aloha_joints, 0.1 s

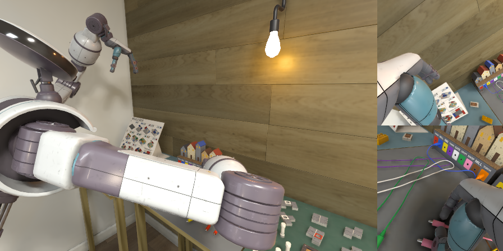R joints 96 65 -93 112 -96 39 -166, 618 -202 -1, -23 19 -96, 80 59 -8, 7, tips 24 39 133, 26 77 134, 9 54 93. L joints 139 54 -56 111 92 -115 55, 543 251 647, 0 0 -100, -100 0 0, 119, tips 21 14 152, 30 -130 154, 6 -130 154. Torso joints 463. Base. Camera -18 -770 570, 71 67 -22, 69 -73 -2
[2.432, 0.938, -0.969, 1.934, 1.599, -2.011, 0.964, 1.00, 0.021, 0.014, 0.152, 0.030, -0.130, 0.154, 0.006, -0.130, 0.154, 1.683, 1.131, -1.630, 1.960, -1.681, 0.689, -2.891, 0.06, 0.024, 0.039, 0.133, 0.026, 0.077, 0.134, 0.009, 0.054, 0.093, 0.463, 0.000, 0.000, 0.000]

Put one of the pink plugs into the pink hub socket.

[2.432, 0.937, -0.969, 1.933, 1.598, -2.011, 0.964, 1.00, 0.021, 0.014, 0.152, 0.030, -0.130, 0.154, 0.006, -0.130, 0.154, 1.682, 1.130, -1.631, 1.958, -1.681, 0.690, -2.892, 0.07, 0.024, 0.038, 0.133, 0.026, 0.078, 0.135, 0.009, 0.054, 0.093, 0.463, 0.000, 0.000, 0.000]
